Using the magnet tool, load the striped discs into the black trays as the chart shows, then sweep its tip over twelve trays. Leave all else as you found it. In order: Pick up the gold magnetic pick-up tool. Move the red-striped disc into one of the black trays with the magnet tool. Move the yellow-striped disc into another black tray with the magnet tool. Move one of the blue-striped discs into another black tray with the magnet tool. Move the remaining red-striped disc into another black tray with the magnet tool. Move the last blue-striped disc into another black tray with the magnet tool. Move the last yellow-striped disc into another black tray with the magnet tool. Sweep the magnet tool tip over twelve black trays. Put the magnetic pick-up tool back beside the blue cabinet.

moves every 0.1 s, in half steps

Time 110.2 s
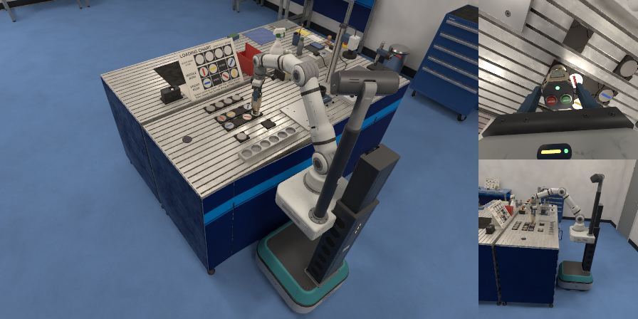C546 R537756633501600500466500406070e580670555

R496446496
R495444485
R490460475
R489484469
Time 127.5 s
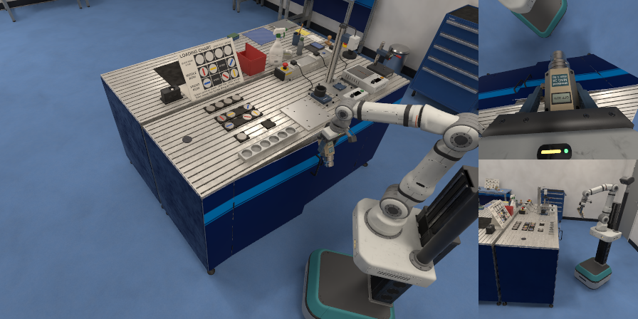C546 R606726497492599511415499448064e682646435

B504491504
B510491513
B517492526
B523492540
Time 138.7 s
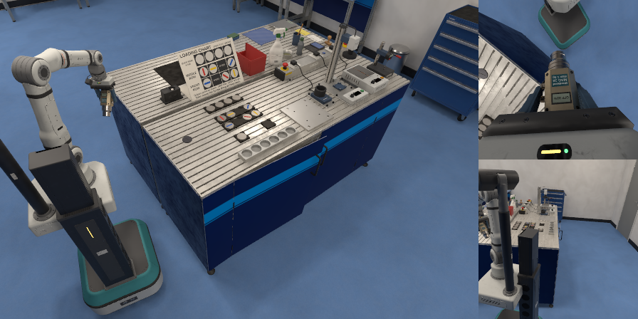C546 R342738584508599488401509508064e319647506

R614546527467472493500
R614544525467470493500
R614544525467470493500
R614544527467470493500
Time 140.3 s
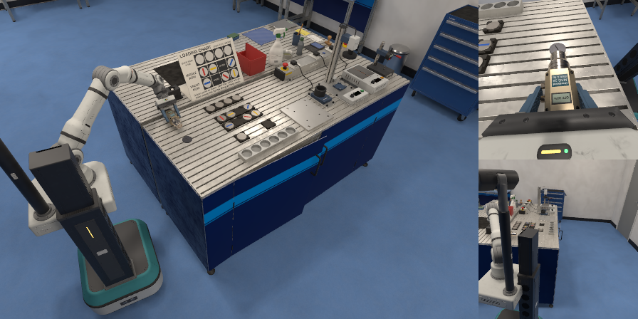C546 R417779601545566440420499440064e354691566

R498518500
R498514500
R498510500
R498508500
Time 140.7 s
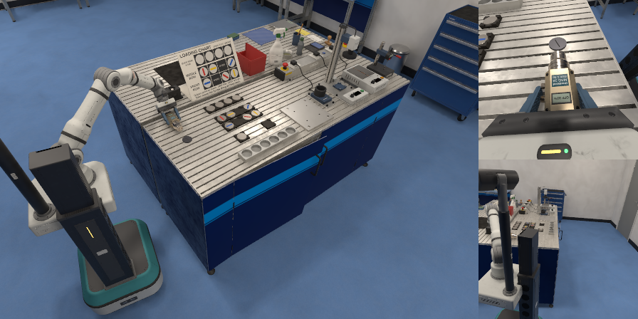C546 R417784602545566441420500439064e354693567

R498502500
hold
hold
R500496500500500500500 B500500500
hold
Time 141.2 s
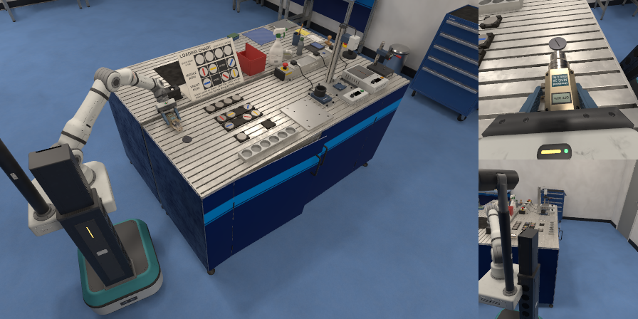C546 R416784602546566440420500439064e354694568

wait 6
R500500500500500500528
hold
hold
hold
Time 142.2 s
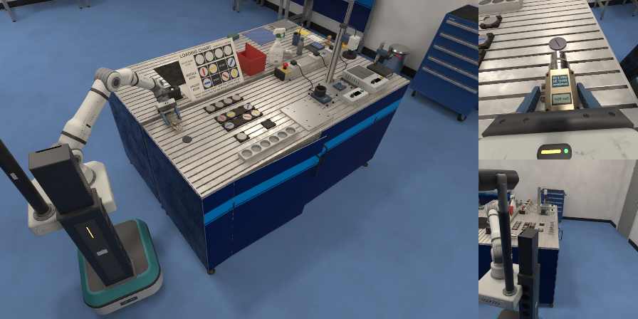C546 R417784602546566440420500439077e354694568

hold
hold
R498496500
R491488507
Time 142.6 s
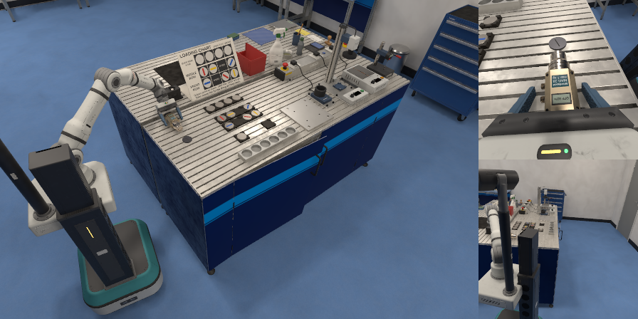C546 R416784602546566440420500439092e354694568

R484472519502500500500
R471444529
R461416528
R455400510
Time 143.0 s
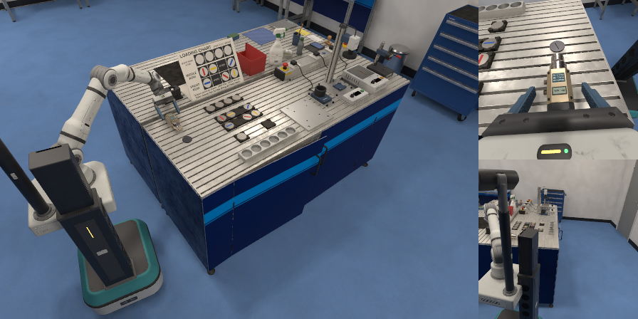C546 R411773607546566441420501439092e350690567

R453398487
R459402470
R463414464
R475438469
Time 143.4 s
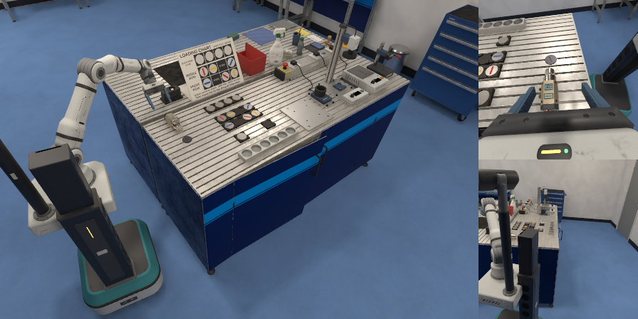C546 R402753602546566441421501439092e343676558

R484460480
R493480491
hold
hold
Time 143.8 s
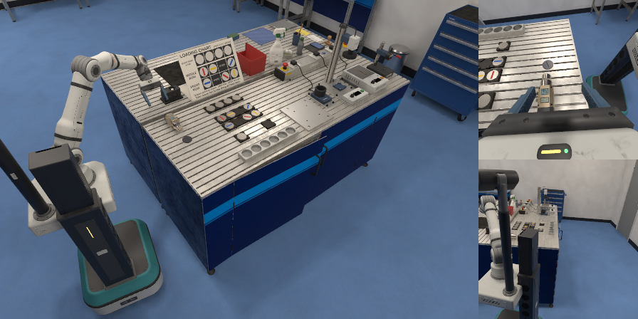C546 R400748600546566441420501439092e341673555

hold
hold
hold
hold
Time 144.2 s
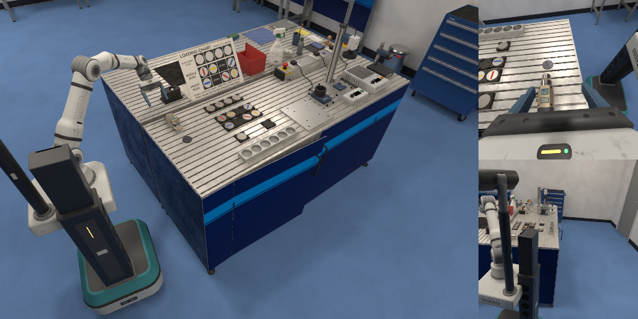C546 R400748600546566441420501439092e341673555

hold
hold
hold
hold
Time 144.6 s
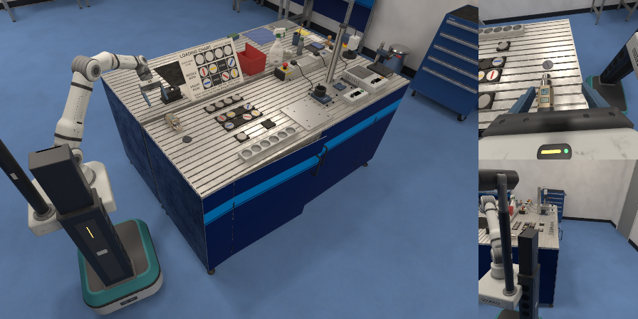C546 R400748600546566441420501439092e341673555

done
